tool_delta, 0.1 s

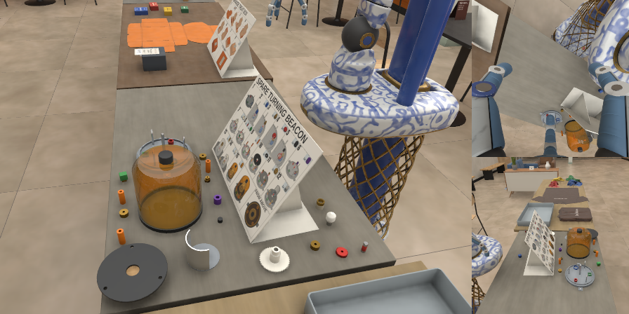R 183 369 1319, 0 100 0, 22 0 -98, 133, tips 0 -74 147, 64 37 147, -64 37 147. Base. Camera 722, 2 60 80, 100 -4 0

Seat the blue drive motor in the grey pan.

R478542504500500502483t500508499i491495499m509495499 B500500500
